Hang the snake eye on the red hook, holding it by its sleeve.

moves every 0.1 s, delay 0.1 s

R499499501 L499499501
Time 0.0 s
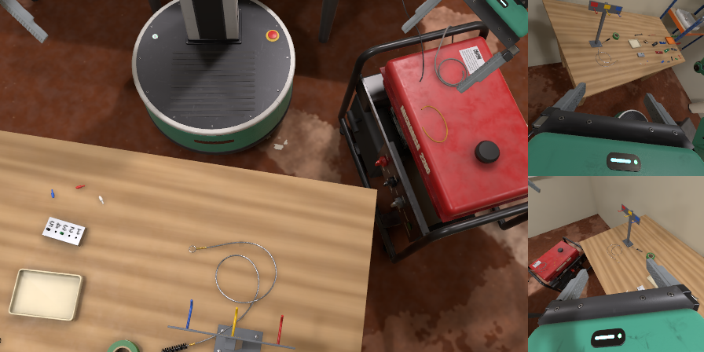C572 R416662343565555448445488418110e334706403 L565670351434563458430472566110e611700441

L497500500
L493503498
L486507493499501499500
L478512488499502499500
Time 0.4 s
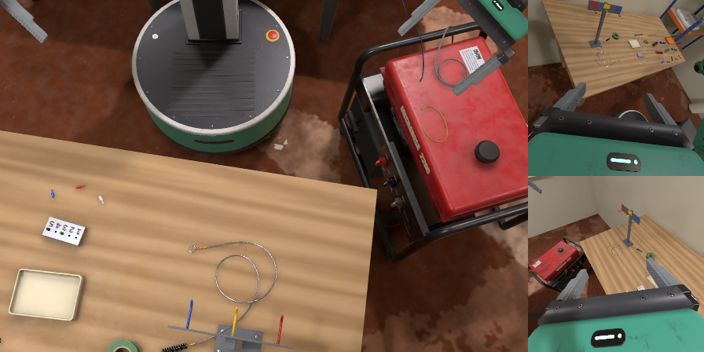C572 R416662343565555448445488418110e334706403 L563672350434563458431472566110e611700441

L469517483499503499500
L463521479499504498500
L459524477498505497500
L457526476498506497500
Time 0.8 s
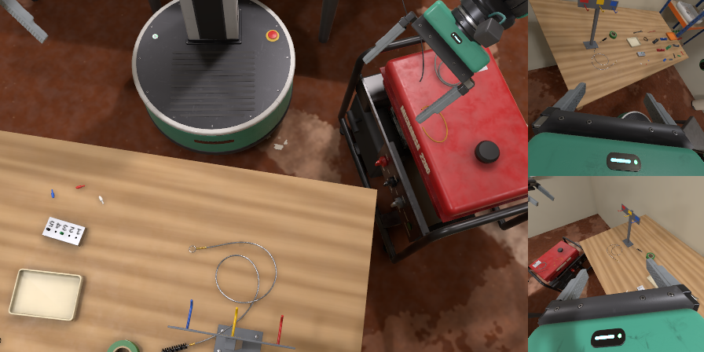C572 R416662343565555448445488418110e334706403 L552679343434563460433474570110e606705433

R499499502 L456527476498506498500e473518470
L458527477498507497496
L459528477497508497500
L459528477497508497488
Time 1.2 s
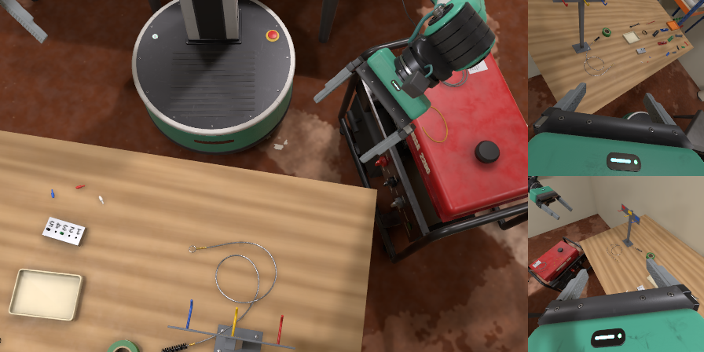C572 R416662343565555448445488418110e334706403 L531692331433566466440480578106e595711421

L459529478497509497500
L459530478497510496488
L460531478497510497500
L460532479496511497485
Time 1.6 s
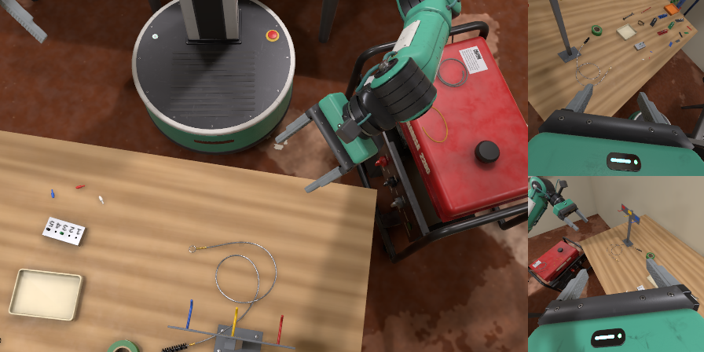C572 R416662343565555448445488418110e334705403 L513705320432568473451486586084e584715410

L462533480496511497500e466509479
L463534481496512497482e464507479
L463535481496512497500e465505480
L464536482496512497484
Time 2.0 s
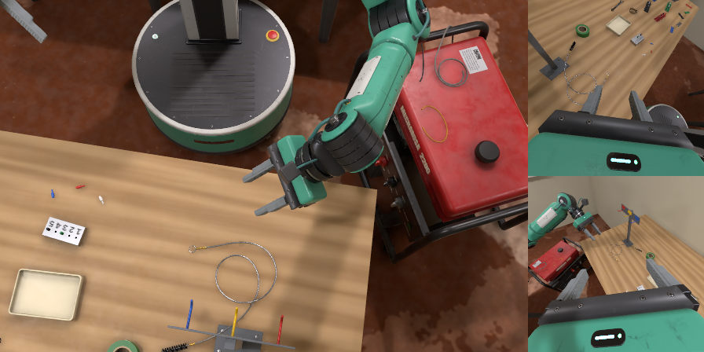C572 R416662343565555448445488418110e334705403 L496721311431570482467492594051e569719401

L466539484496512497500
L468540485496512498491
L470542486497509499500
L473543488498506499500
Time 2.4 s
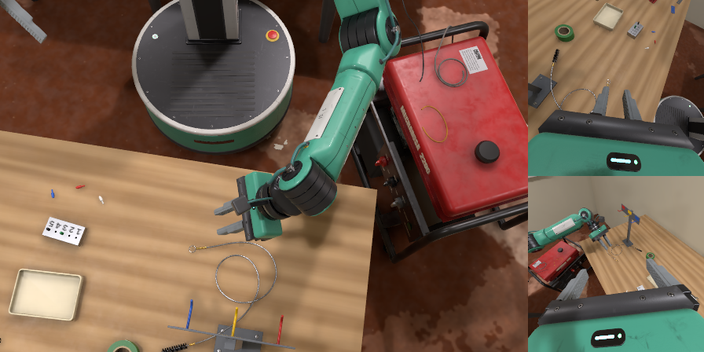C572 R416662343565555448445488418110e334706403 L481738303430571491485498599027e555720394

L479540492498503499500
L486532496
L493525499
L496516500
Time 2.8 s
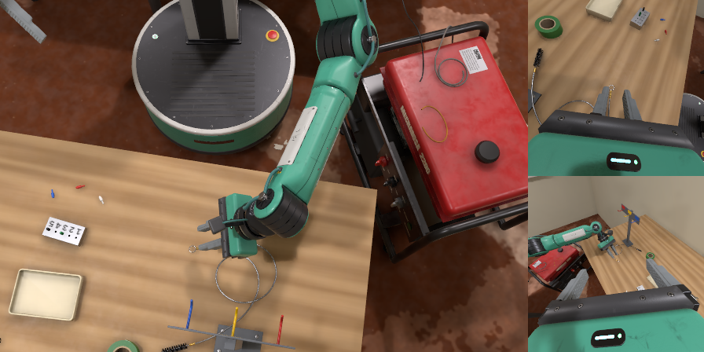C572 R416662343565555448445488418110e334706403 L472754300431572492489500599027e544721391

L499508500500500500500
hold
hold
hold
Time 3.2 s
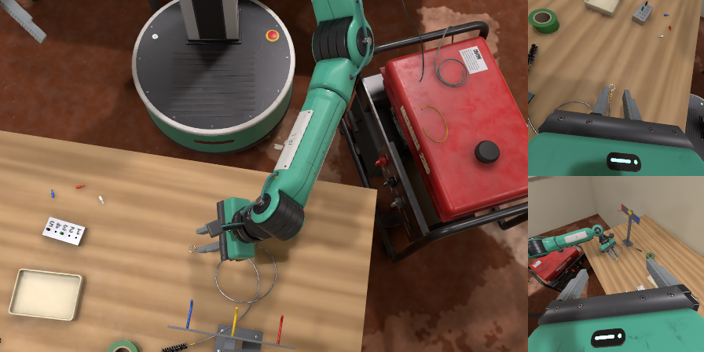C572 R416662343565555448445488418110e334706403 L471758299431572493489500599027e542722391

hold
hold
L501498502
hold
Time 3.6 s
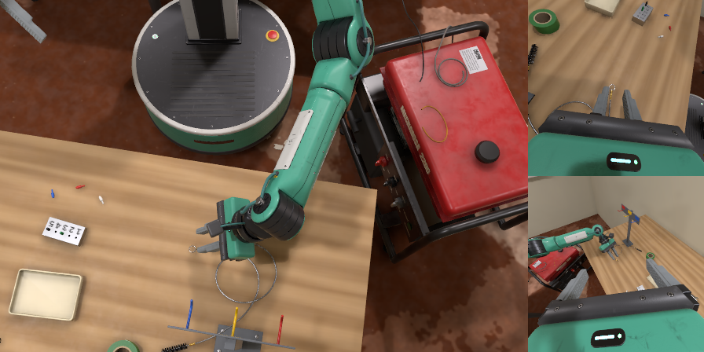C572 R416662343565555448445488418110e334706403 L471758299431572492489500599027e542722391

hold
L501499501500500500496
L500502500
L499506499500500500492
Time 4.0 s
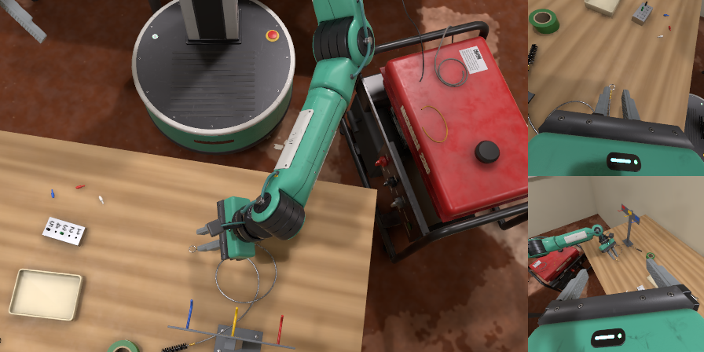C572 R416662343565555448445488418110e334706403 L471758300431572492489500599023e542722392

L497510498
L497513497
L498513498
L499510500
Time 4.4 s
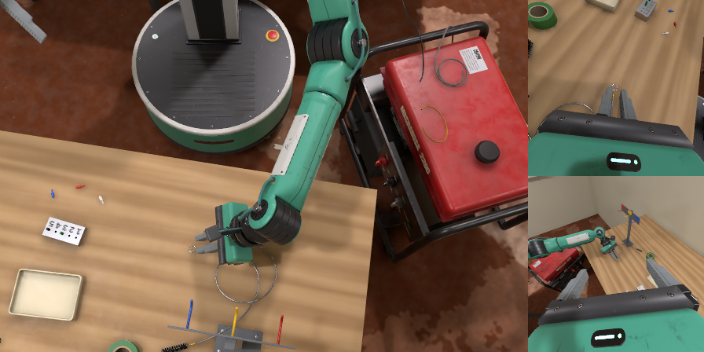C572 R416662343565555448445488418110e334706403 L470763298431572493489500599015e540722391

L500507501
L500504501
hold
hold
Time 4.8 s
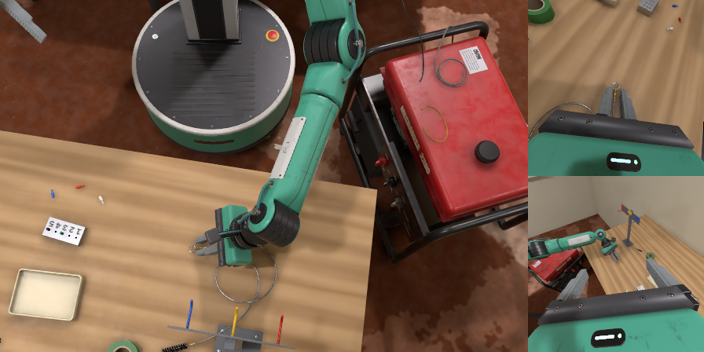C572 R416662343565555448445488418110e334706403 L470766298431572493489500599015e538723391

L501499501500499500485
hold
hold
hold
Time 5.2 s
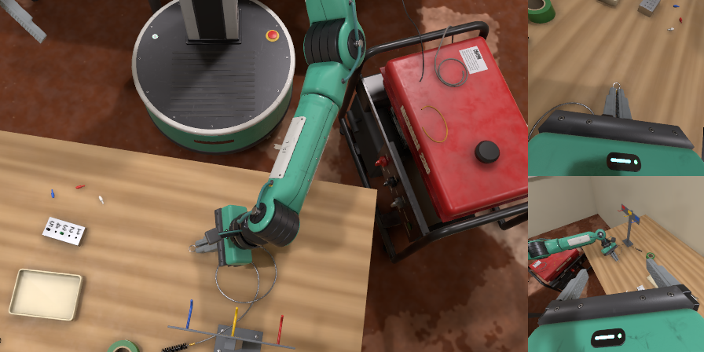C572 R416662343565555448445488418110e334706403 L470766298431572492488500599003e538723391

hold
hold
L501495501
L501491501e496499499
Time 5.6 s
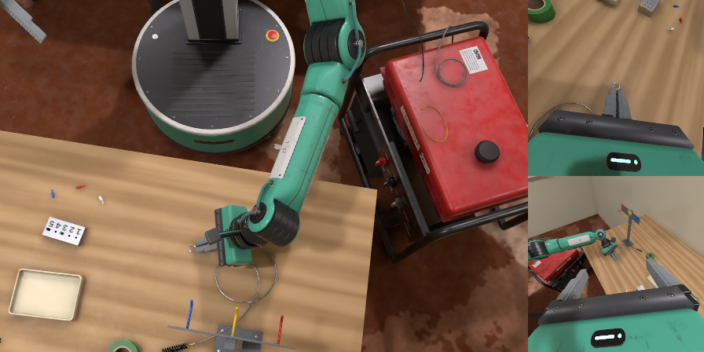C572 R416662343565555448445488418110e334706403 L470766298431572492488500599003e538723391

L502482500
L502476500
L504472498
L504474498
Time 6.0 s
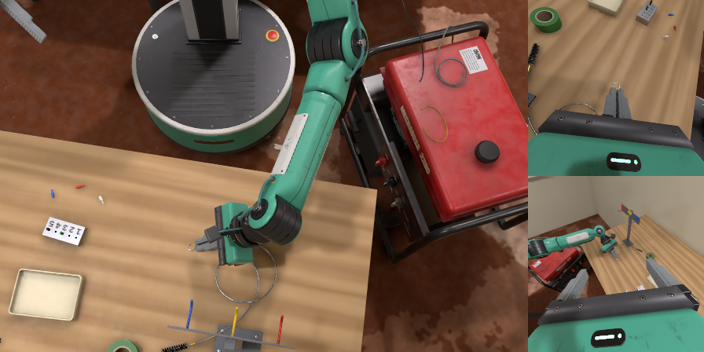C572 R416662343565555448445488418110e334706403 L471758297431572492488500599003e539722390

L504481498
L503488499
L501494500
hold
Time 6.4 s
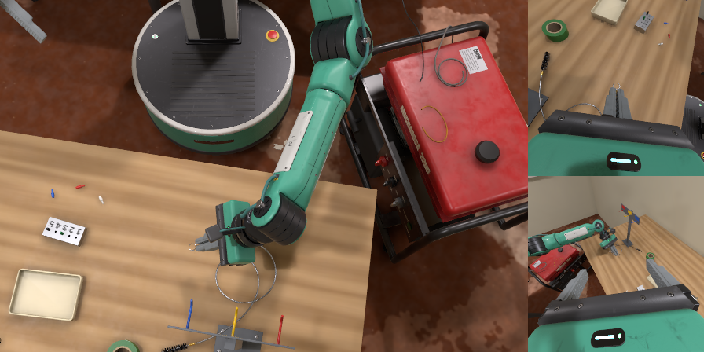C572 R416662343565555448445488418110e334706403 L472751296431572492488500599003e541719389

hold
hold
L501493501499499501500
L502486500498496501500
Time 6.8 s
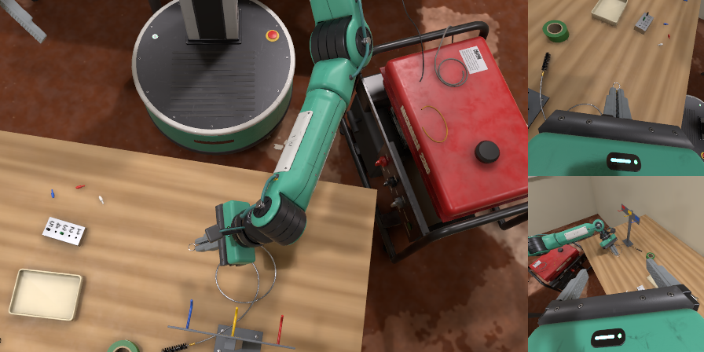C572 R416662343565555448445488418110e334706403 L471751296431572492488500599003e541718389

L505477499495490502500
L508469498493485504500
L515463496491479505500e523514517
L520461495489475507500
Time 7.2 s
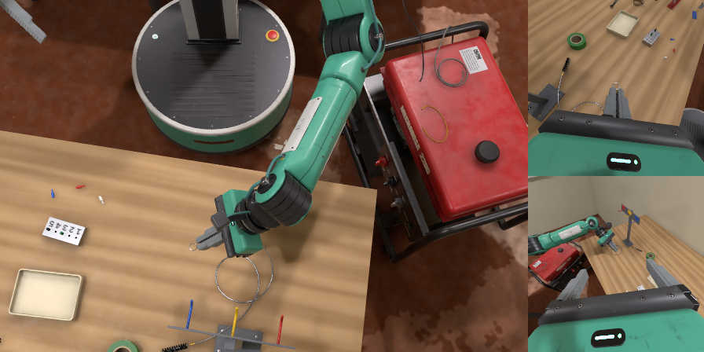C572 R416662343565555448445488418110e334706403 L474740295431568474471507595003e547721392

L522463494488474509500
L524465493487475510500
L526468493486475511500
L529469493486475512500e500525523
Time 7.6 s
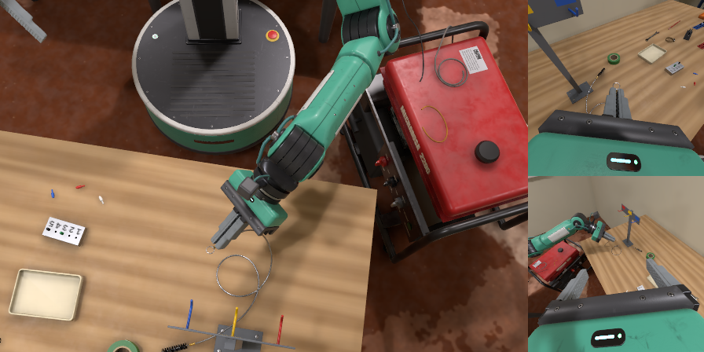C572 R416662343565555448445488418110e334706403 L484725292440551438436516575003e557728402

L530471492486475513500e489527522
L530473490485476514500e479528520
L530473489484477514500
L530475487484478514500e456528514
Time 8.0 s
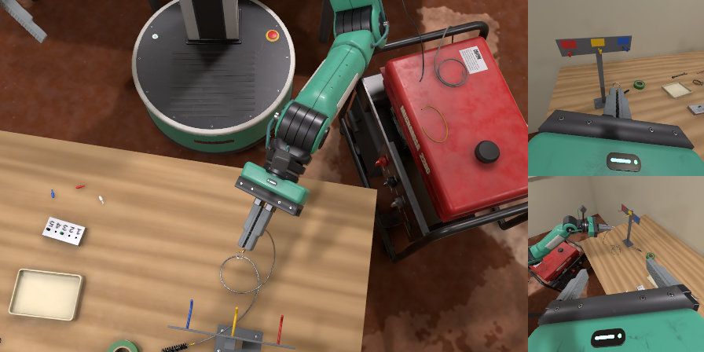C572 R416662343565555448445488418110e334705403 L497712288460525412411513544003e555739411

L527478485485482513500e432526509
L524484484488486510500e409519505
L521489483491488508500e414505498
L515495479495492505500e452492489
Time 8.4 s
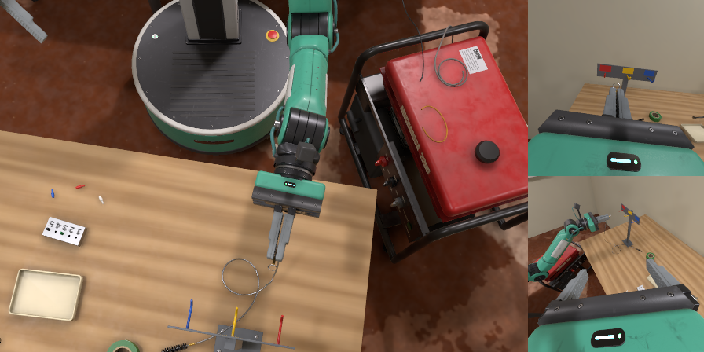C572 R416662343565555448445488418110e334706403 L508703281480501402402503520003e529749416

L509498476
L505499480
L502500488
L500500495
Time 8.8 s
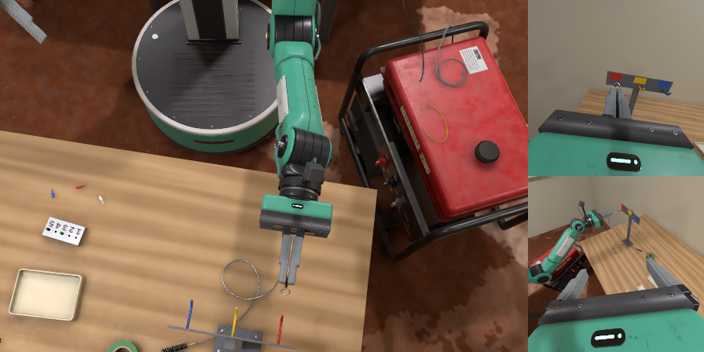C572 R416662343565555448445488418110e334705403 L512702273485497401401500515003e518746411

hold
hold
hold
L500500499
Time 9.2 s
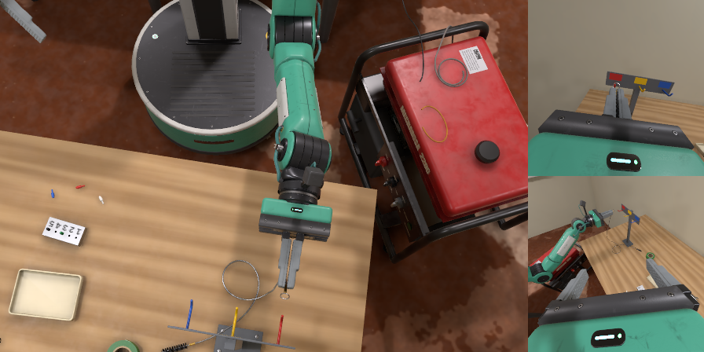C572 R416662343565555448445488418110e334705403 L512702271485497401401501515003e518745410

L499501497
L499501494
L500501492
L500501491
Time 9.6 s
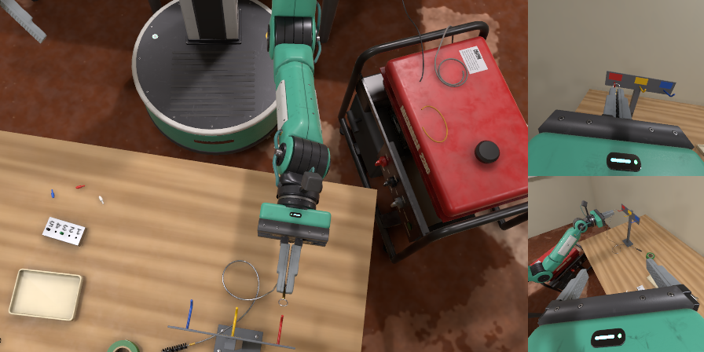C572 R416662343565555448445488418110e334705403 L511703269485497401401500515003e518744409

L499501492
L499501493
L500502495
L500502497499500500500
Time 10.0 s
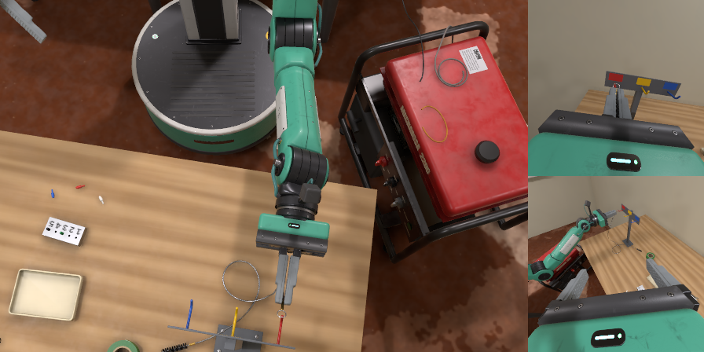C572 R416662343565555448445488418110e334705403 L510704265485497401401501515003e518742406

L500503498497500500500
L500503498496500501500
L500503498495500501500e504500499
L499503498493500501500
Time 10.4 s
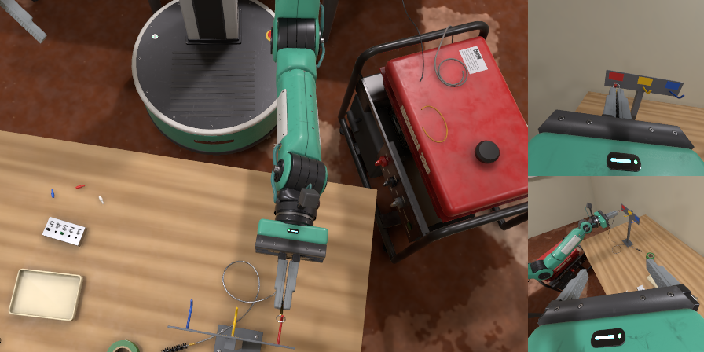C572 R416662343565555448445488418110e334705403 L510706263485493401401501515003e520741406

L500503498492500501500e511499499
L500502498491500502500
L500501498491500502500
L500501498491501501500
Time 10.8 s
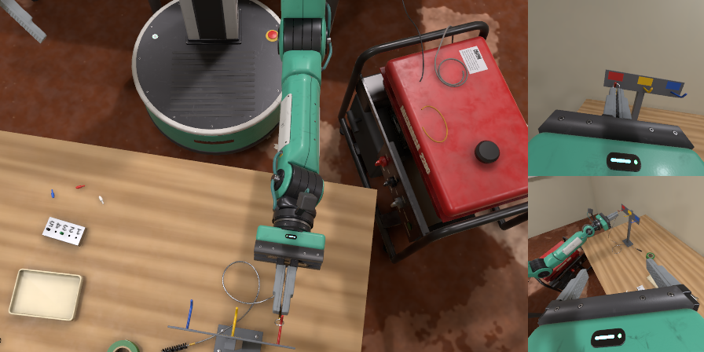C572 R416662343565555448445488418110e334705403 L510707262485481403401500515003e524742406

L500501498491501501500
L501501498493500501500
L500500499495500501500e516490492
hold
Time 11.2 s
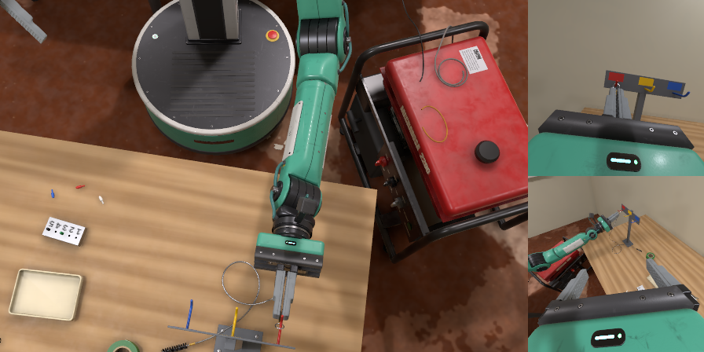C572 R416662343565555448445488418110e334706403 L510708260486470406401500515003e534739404

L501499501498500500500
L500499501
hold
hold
